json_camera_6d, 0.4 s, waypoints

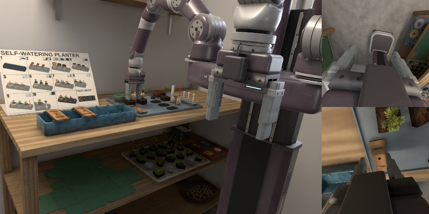R -145 -53 1252, -11 96 26, 75 -9 65, 53. L 135 26 429, -10 96 27, -64 -27 72, 94. Base. Camera 380, 10 -96 -27
{"right": {"position": [-0.145, -0.053, 1.252], "rotation": [-0.652, -0.262, 0.711, 0.751, -0.093, 0.654], "gripper": 0.053}, "left": {"position": [0.135, 0.026, 0.429], "rotation": [-0.759, 0.103, -0.643, -0.643, -0.270, 0.716], "gripper": 0.094}, "base": [0.000, 0.000, 0.000]}

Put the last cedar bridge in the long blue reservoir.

{"right": {"position": [-0.142, -0.032, 1.268], "rotation": [-0.651, -0.267, 0.711, 0.752, -0.102, 0.651], "gripper": 0.053}, "left": {"position": [0.134, 0.027, 0.429], "rotation": [-0.759, 0.103, -0.643, -0.643, -0.270, 0.716], "gripper": 0.094}, "base": [0.000, 0.000, 0.000]}
